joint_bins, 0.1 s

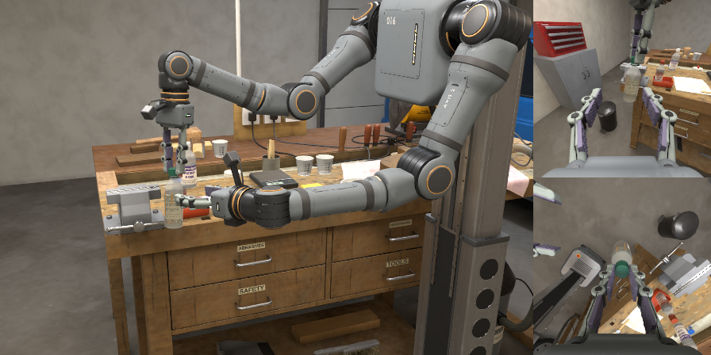R joints 47 -8 66 -3 -109 146, 635 -137 244, 7 6 -100, 63 -78 0, 23. L joints 18 -2 71 79 -64 93, 614 0 212, 42 -89 -14, -90 -43 0, 68. Torso joints 929. Camera 823 1019 571, -32 -90 -30, -94 34 0

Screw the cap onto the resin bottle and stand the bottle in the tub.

115 140 148 143 125 133 33 128 128 128 128 128 128 164 128
